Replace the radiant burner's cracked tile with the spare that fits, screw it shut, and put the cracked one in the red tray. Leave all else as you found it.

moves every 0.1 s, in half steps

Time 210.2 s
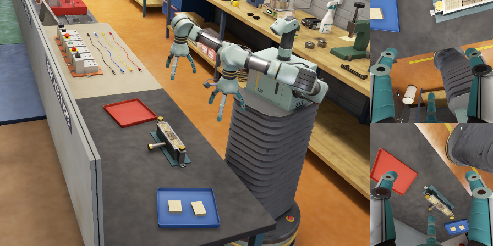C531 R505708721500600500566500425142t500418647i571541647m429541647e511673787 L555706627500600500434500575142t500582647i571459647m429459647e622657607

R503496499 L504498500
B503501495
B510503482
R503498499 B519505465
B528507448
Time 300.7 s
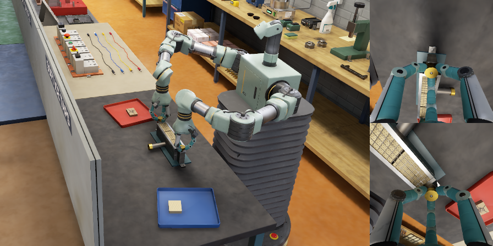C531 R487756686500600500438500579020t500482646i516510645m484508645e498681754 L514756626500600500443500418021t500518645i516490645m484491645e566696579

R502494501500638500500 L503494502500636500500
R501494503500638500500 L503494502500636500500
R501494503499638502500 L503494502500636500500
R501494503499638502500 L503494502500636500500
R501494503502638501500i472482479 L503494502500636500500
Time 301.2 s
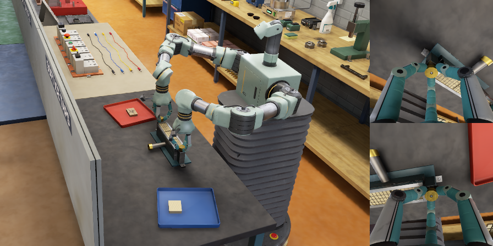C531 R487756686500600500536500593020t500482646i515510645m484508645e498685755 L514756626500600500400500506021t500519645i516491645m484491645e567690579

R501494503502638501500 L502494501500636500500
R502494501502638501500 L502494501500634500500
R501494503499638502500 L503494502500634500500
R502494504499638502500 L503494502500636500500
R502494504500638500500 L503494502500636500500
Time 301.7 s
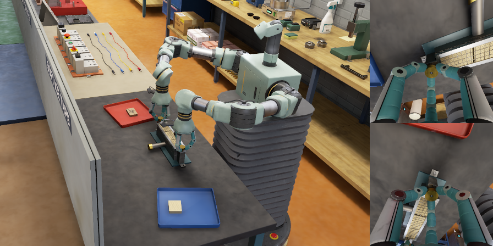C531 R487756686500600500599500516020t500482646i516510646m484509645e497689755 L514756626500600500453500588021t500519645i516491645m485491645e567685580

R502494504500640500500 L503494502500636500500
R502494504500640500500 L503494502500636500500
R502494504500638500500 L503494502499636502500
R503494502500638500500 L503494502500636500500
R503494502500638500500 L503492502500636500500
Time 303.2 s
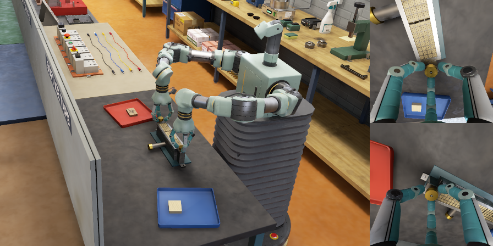C531 R487756686500600500535500406032t500476646i521512646m480512646e496697756 L514755626500600500575500566032t500524645i520488646m480487646e567679582

R502498501500362500500t500495500m495503500 L502498501500362500500i504498501m495498500
R502498501500362500500 L503498499500362500500i503499501
R502498501500362500500 L503498499500362500500t500502500i502499500
R502498501500362500500 L502498501499362502500
R502496501500362500500 L502498501499362502500
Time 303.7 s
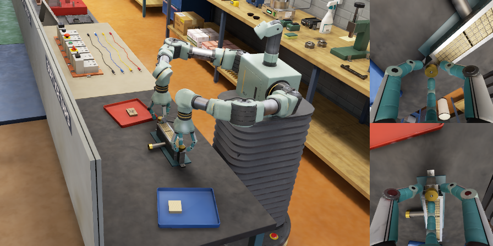C531 R487756686500600500599500483042t500471646i525514647m475515646e497691756 L514756626500600500481500598042t500529646i525486646m475485646e567683581

R503496502500362500500 L503498502500362500500
R504496500500362500500 L502498501500362500500
R504498500500362500500 L502496501500362500500
R502498501500362500500 L502498501499362502500e499530495
R502498501500362500500 L502498501499362502500
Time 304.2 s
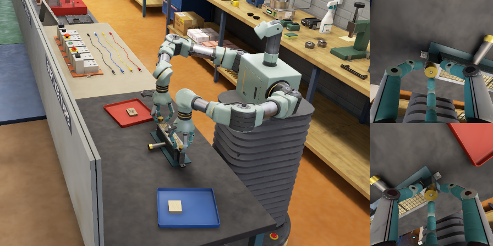C531 R487756686500600501556500583042t500471646i525514647m475515646e498686755 L514756626500600500403500523042t500529646i525486646m475485646e567688580

R502496501500362500500 L503498502500362500500
R503498499498362499500 L502498501500362500500
R502498501498362499500 L502496501502362501500
R502498501500362500500 L502498501500362500500
R502496501500362500500 L503496502500362500500
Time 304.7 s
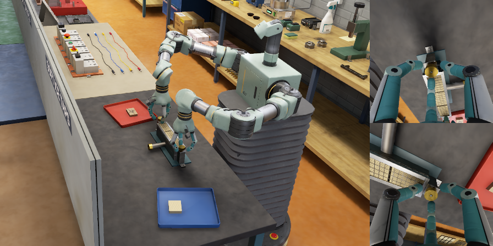C531 R487756686500600500457500590042t500471646i525514647m475515646e498682754 L514756626500600500431500427042t500529646i525486646m475485646e567694579

R503496502500362500500 L503498502500362500500
R502496501500364500500 L502498501500362500500
R502498501500364500500 L502498501500362500500
R502498501500362500500 L502498501500362500500
R502498501500362500500 L502498501500362500500
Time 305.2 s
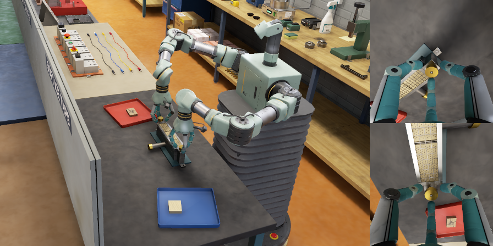C531 R487756686500600500400500509042t500471646i525514647m475515646e499679753 L514756626500600500528500404042t500529646i525486646m475485646e566700579

R502496501500362500500 L502498501500362500500
R502498501500362500500 L502496501500362500500
R502498501500368500500t500503500i496498500m503498500 L502498501499370502500t500497500i497502500m503502500
R503498502500404500500t500510500m509495500 L502498501499406502500t500492500i494503500m506504500
R502496501500446500500i496498500 L502498501500446500500t500494498i492505497m508505497
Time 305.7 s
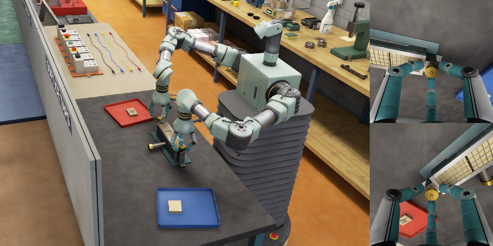C531 R487756686500600500429500429036t500474646i523513647m477513646e500676753 L514756626500600500592500460037t500526646i523487646m477487646e566707579

R502496501500480500500t500504500i496498500m504498500 Lt500499500i498501500m501501500
Rt500502500i496498500m503498500 L502498501500494500500t500497501i497502501m503501501
Rt500499500i496498500 Lt500499502m501500502
Rt500505498i494497497m506496497 Lt500497501i497502501m503501501
Rt500514494i484491491m517490491 Lt500494498i492505497m508505497
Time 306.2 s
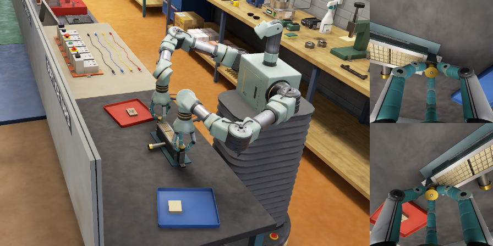C531 R487756686500600500436500423024t500480646i518510646m483510646e500676753 L514756626500600500595500468026t500521647i518490647m482489647e566708580

Rt500519491i478487486m522487486 Lt500484493i481511489m519511490
Rt500517492i480489488m521488487 Lt500489495i486508493m513508493
R503496502500524500500t500515493i482490490m519489489 L504496500500526500500t500492496i489506494m511506494
R502496501500566500500t500514493i483490490m518490489 L504496500500570500500t500493497i490505495m510506495
R502496501500606500500m517490490 L503496502500610500500
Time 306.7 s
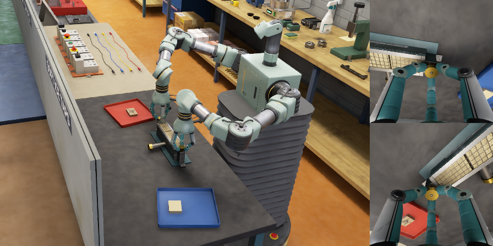C531 R487756686500600500421500439021t500482646i517510645m485509645e500676753 L514756626500600500585500447023t500519646i516490646m483490646e566707579

R502496501500626500500i483491491 L502496501500630500500t500492497i489507494m512507494
R502496501500630500500 L502494501500636500500
R502496501500632500500 L502496501500638500500t500491496
R502496501499632502500 L502496501500638500500m512506494
R502496501501632503500 L502496501500638500500
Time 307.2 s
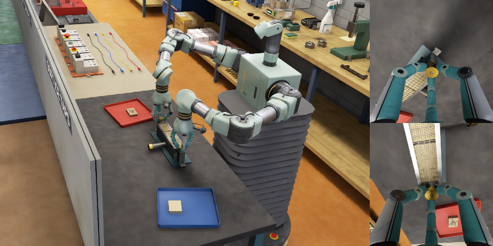C531 R487756686500600500405500532021t500481646i517510645m485509645e499679753 L514756626500600500499500400022t500520646i516491646m483490646e566700579

R502496501501632503500 L502494501500638500500
R502496501500632500500 L502494501500638500500
R502496501500634500500 L502494501499638502500
R501496503500632500500t500513494i484491492 L502496501499638502500
R501496503500632500500 L502496501499638502500
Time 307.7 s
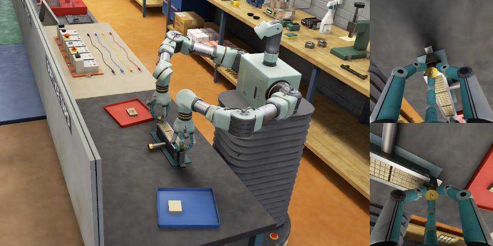C531 R487756686500600500476500597021t500481646i517510645m484509645e498682754 L514756626500600500413500451022t500519646i516491646m484490646e567693579

R501496503499632502500 L502496501500638500500
R501496503499632502500i485492492m516491491 L501494503500638500500
R501496503502632501500 L502494504500638500500
R501496503500632500500t500513494i486493492 L503494502500638500500
R501496503500634500500t500512494m515492492 L503494502500638500500
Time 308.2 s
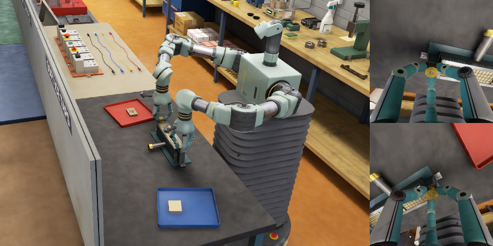C531 R487756686500600500568500573021t500482646i516510645m484509646e498686755 L514756626500600500413500550022t500520646i516491646m484490646e567687580

R501496503500634500500 L502494504500638500500
R502496504502632501500i487492493 L502494504499638502500
R502496504502632501500m517491491 L503496502499638502500
R502496504500632500500t500512494i486491492m517491490 L503494502499638502500
R502496504500632500500t500513494 L503494502498638499500
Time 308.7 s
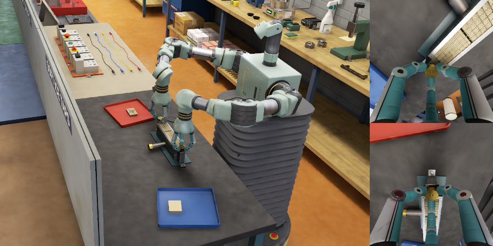C531 R487756686500600500598500482022t500482645i517510645m484510646e497690755 L514756626499600500499500600022t500519646i517491646m484490646e567683581

R502496504500632500500 L502494504498638499500i487507494m512507494
R503496502500632500500i485491492m517490490 L503494502500638500500
R503496502500632500500 L503494502500638500500
R503496502500608500500 L503494502500638500500
R503496502500566500500 L503494502500638500500
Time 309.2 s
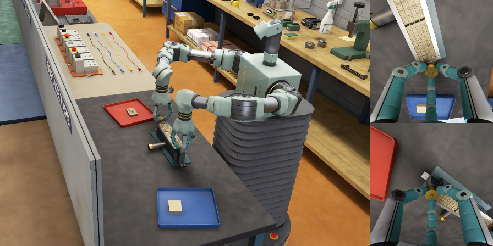C531 R487756686500600500545500411021t500482645i517510646m484510646e496696756 L514756626500600500586500551022t500519646i516490646m483490646e567679582

L503494502500612500500
L503494502500568500500t500492497i490507494m511506494
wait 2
Lt500493497i491507495m511505495
Rt500512494i485493492m516490491 Lt500494497
R503496502500498500500t500506497i492496496m508495496 L503494502500498500500t500497499i495503498m505502498
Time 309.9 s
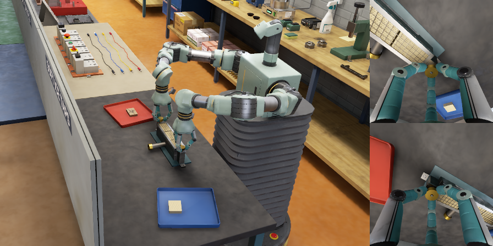C531 R487756686500600500540500408021t500482645i517510646m485510646e496696756 L514756626500600500599500513023t500519646i516490646m483490646e567677583

R503496502500494500500t500501500i500499500m501500500 L503494502500494500500t500499500i499500500m500501500
R503496502500470500500t500498500i501500500m499501500 L503496502500470500500t500501500i501499500m499499500
R503496502500428500500t500497500i502501500m498501500 L502496501500428500500t500503500i502499500m498499500
R503496502500392500500t500496500i503502500m497502500 L503496499500390500500t500504499i503499499m497499499
R502498501500372500500t500493500i506503500m494504500 L503498499500370500500t500507500i507496500m494497500
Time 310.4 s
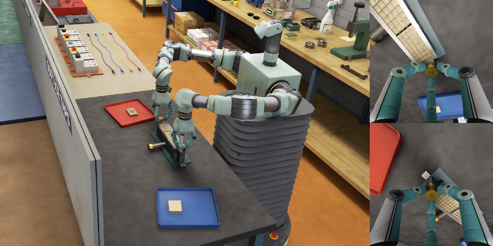C531 R487756686500600500561500421027t500479646i519511646m481511646e497694756 L514756626500600500593500538028t500522646i518489647m481488647e567678582

R503498499500368500500m494504500 L503498499500366500500t500506500m494497500
R503498499500368500500t500495500m495502500 L502500501500366500500
R502496501500368500500 L502498501500366500500t500502500i503499500m498499500
R502496501500366500500 L502498501500364500500
R502496501500366500500 L502496501500364500500
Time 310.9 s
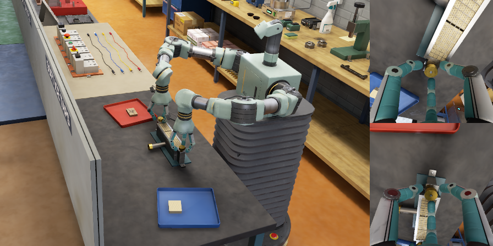C531 R487756686500600501598500518041t500472646i524514646m475515646e497689755 L514756626500600500507500600042t500528646i525485647m475486647e567682581

R502498501500366500500t500499501i501501501 L502496501499364502500
R502498501498368499500 L502498501499366502500
R502498501498366499500 L503498502500366500500
R502496501498366499500 L502498501500364500500
R502496501500366500500 L502498501500364500500e499532495
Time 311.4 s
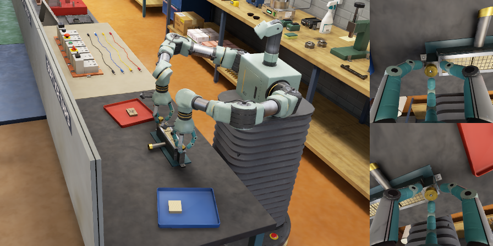C531 R487756686500600500537500593042t500471647i526515647m475515646e498684755 L514756626500600500419500558042t500529646i525485647m475486647e567686580

R502498501500368500500 L502498501500364500500
R502498501500368500500 L502498501500366500500
R502498501500368500500 L502498501500366500500
R503498502500366500500 L502498501500366500500
R502496501498366499500 L502498501500364500500
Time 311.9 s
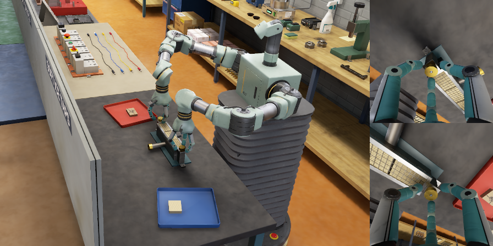C531 R487756686500600501442499581042t500471647i526515647m475515646e499681754 L514756626500600500408500461042t500529646i525485647m475486647e567692579

R502496501498366499500 L503498502500364500500
R502496501500390500500t500506500i495497500m507496501 L503496502500386500500t500496500i496503500m504502500
R502498501500428500500m508495501 L502498501499428502500
R502498501500466500500t500506500i495497500m504497500 L502496501499466502500t500496500i496503500m504502500
Rt500506500i495497500m504497500 Lt500496500i496502500m505503500
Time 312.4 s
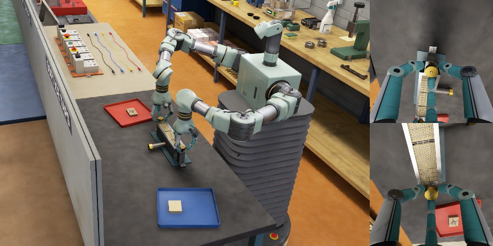C531 R487756686500600500403500523031t500476647i521512647m481511647e499679753 L514756626500600500457500410034t500525646i522488647m478487647e566696579

Rt500504499i495497498m505497498 Lt500496500i496502500
Rt500511495i486492493m516491493 Lt500496500i496502500m504502500
Rt500512494i485491492m517491491 Lt500497499i495503498m505503498
Rt500508497i491495496m511494495 Lt500489496i486508493m514508493
Rt500509496i488494494m512492493 Lt500483492i479512488m521512488
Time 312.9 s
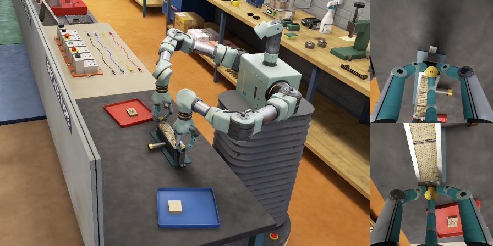C531 R487756686500600500402500522023t500480646i517510646m484509646e499679753 L514756626500600500458500409023t500520646i516491646m483491646e567696579

R503496499500508500500t500511495i487493493m514491492 L502498501500508500500t500485493i481511489m519511489
R503496499500546500500 L502496501500546500500i483510490m518510490
R503496499500590500500 L502496501500590500500t500487494i484510491m517509491
R502496501499624502500i486492493m515491492 L502496501500624500500t500488494i485510491m516509491
R502496501499636502500t500512494i485492492m516490491 L502496501500636500500
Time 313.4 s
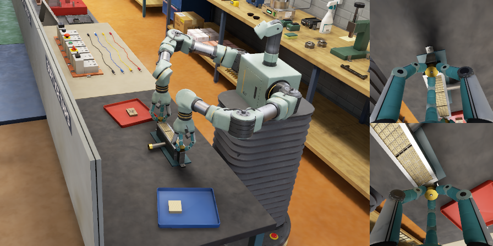C531 R487756686500600500426500568022t500480646i518509646m485510646e499680753 L514756626500600500418500442022t500520646i516490646m483491646e567694579

R502496501499638502500t500513494m515489491 L502496501500638500500m516508491
R502496501500638500500 L502496501500638500500
R500496500500638500500i483494492m514485490 L501496503500638500500
R500496500500640500500i481497492 L501496503500638500500t500487494i487513491m519506491
R500496500502640501500i481499492m512482490 L502496501499640502500i489517491m519504491
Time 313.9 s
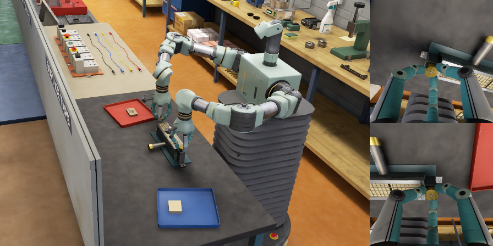C531 R487756686501600500510500599022t500481646i519505645m487513646e498683754 L514756626500600500405500531022t500519645i513486645m482495645e567688580

R501496503501632503500i481500493m511481491 L503496502500632500500i490519491m520501491
R501496503501592503500 L503496502500594500500i491520491m521499491
R502496501499548502500t500511495i483500493m511481490 L503496502500548500500
R502496501 L502496501
Rt500510496i485501494m510482491 Li489520490m520500491
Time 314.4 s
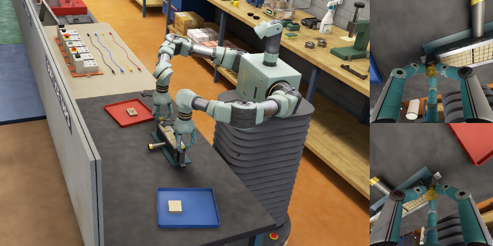C531 R487756686500600500566500575022t500480646i517507645m485511646e498686755 L514756626500600500441500581022t500519645i514487645m483494645e567685580

Ri485502494
R502496501500508500500m509482492 Li490521490m521499491
R502496501500546500500i486503495
R502496501500592500500t500509496m509483492
R502496501500624500500i486503495m509484492 Lm521498491
R501498503500628500500
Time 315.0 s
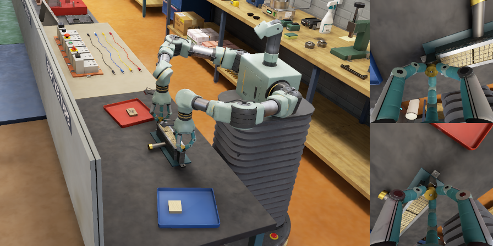C531 R488756686500600500591500542022t500480646i515511645m485511646e497687755 L514756626500600500440500580022t500519645i516489646m483493645e567685580

R499498502500592500500t500510496i489498496
Rt500511495i488497494m510484491
R500498504502516501500t500512494i488493494m509482491
hold
Rt500513494m510481490 Li489520490
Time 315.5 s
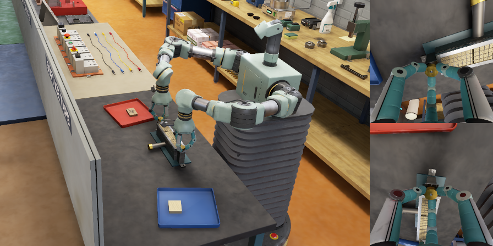C531 R488756686500600500600500503022t500479646i515511645m485510646e497689755 L514756626500600500440500580022t500519646i516490646m484491645e567685580

Rt500510496i490495495m511489493 Lt500490496i489512493m513504494
Rt500504499i496499499m503495498 Lt500497498i497505498m505500498
Rt500499500i500501500m499500500 Lt500501500i501499500m500499500
Rt500498500i502501500m497500500 Lt500502500i502499500m499498500
Rt500497500i503502500m496500500 Lt500503500i503499500m498498500
Rt500496500i504502500m496500500 Lt500504500i504499500m497497500
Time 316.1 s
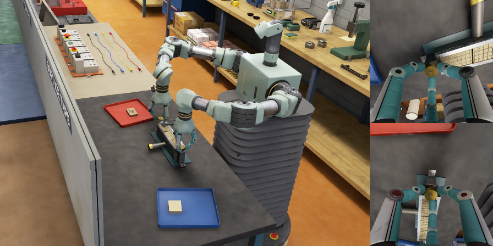C531 R487756686500600501600500503028t500477646i517513646m483513646e497689755 L514756626500600500441500581028t500523646i518488646m481490646e567685580

Rt500493500i508504501m489503500 Lt500508500i509497500m492494500
Rt500493500i508503501m488503500 Lm493495501
Rm492502500 Lt500505501
Ri504500500m497501500
R502494501i502500500m501500500 L502494501
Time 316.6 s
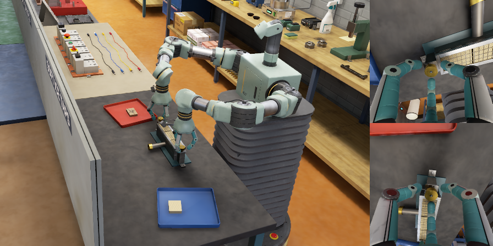C531 R487756686500600501600500503046t500469646i526515646m472516646e497689755 L514756626500600500441500581045t500530647i526485646m474485647e567685580

R502476501m501500500 L502476501t500501500i500500501m499499500
R503452502t500495500i505502500m497502500 L505454503t500504500i503498501m496497500
R515424506t500487500i512507500m489506500 L517426507t500513500i511494501m489493500
R530408512t500479500i518510500m482510500 L530408512t500520500i517490500m482490500
R541404517i516509500m484509500 L540402518t500518500i516491500m484491500
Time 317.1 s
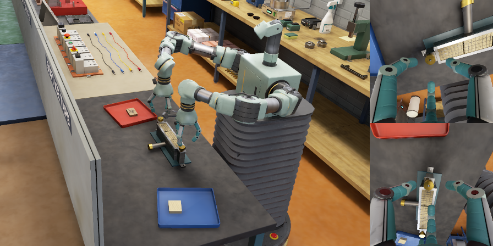C531 R489745687500600500600500503067t500457647i536521647m464521647e498683756 L516745627500600500441500581066t500542647i535480647m465480647e569679580

R546410520i510506500m490506500 L545410521
R540428518 L538430517
R529450514 L529450514
R517472507 L515472506
hold
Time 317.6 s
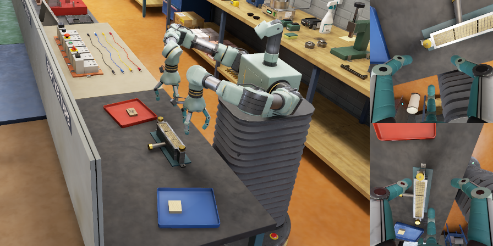C531 R496731690500600500600500503089t500447646i545526647m455526647e501674760 L523731630500600500441500581089t500553647i545474647m455474647e573670580

hold
hold
hold
L503496502
hold
hold
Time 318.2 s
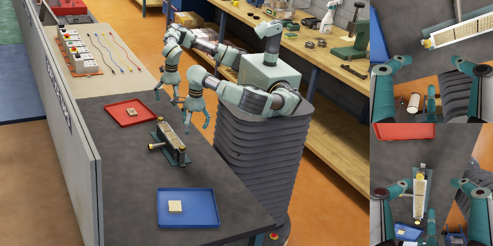C531 R496731690500600501600500503089t500447646i546526647m455526647e501674760 L523731630500600500441500581089t500553647i545474647m455474647e573670580

hold
hold
hold
hold
hold
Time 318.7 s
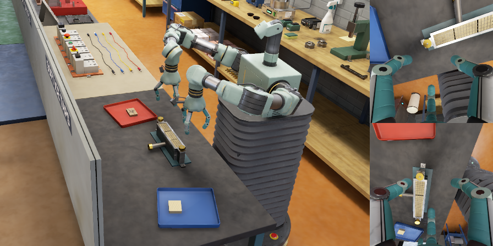C531 R496731690500600501600500503089t500447646i546526647m455526647e501674760 L523731630500600500441500581089t500553647i545474647m455474647e573670580

done
